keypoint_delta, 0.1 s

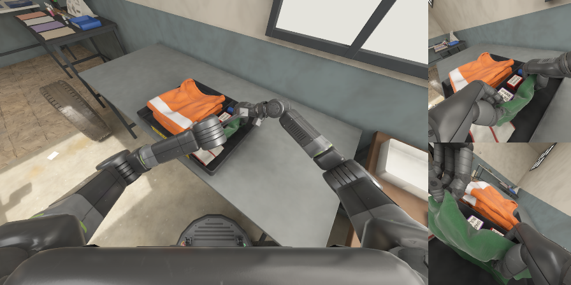R 103 512 488, -25 96 13, -71 -28 65, 8, tips 13 25 124, 20 50 126, 5 45 125, -12 50 120, -27 61 109. L 22 450 366, 32 92 20, 41 6 -91, 0, tips 16 -46 122, 23 -58 126, 4 -52 124, -13 -49 122, -27 -52 110. Base. Head 0 52. Camera 563, 0 82 58, 100 0 0

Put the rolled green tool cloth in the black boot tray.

R502501498495498505506502495t504522494i500486494m500496498r500500500l500500500 L502503499t506463475i496527487m501510495r500500500l500500500 B500500500
